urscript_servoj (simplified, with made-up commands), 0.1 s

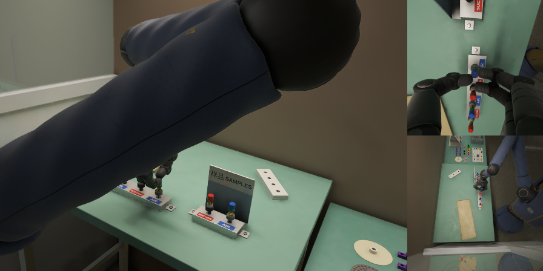R joints 32 133 -24 134 -73 34 -16, 337 -607 67, 1 0 -100, -69 72 -1, 5, tips 0 -16 158, 15 13 161, -15 10 159. Torso joints 433. Base. Camera -394 -479 501, 88 -30 -37, -28 -95 9
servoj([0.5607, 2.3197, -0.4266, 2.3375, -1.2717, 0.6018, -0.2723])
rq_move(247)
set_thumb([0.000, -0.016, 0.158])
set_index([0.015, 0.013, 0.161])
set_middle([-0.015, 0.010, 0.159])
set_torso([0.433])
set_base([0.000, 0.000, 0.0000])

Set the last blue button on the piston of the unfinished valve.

servoj([0.5609, 2.3178, -0.4268, 2.3400, -1.2707, 0.6006, -0.2685])
rq_move(250)
set_thumb([0.000, -0.016, 0.159])
set_index([0.015, 0.012, 0.161])
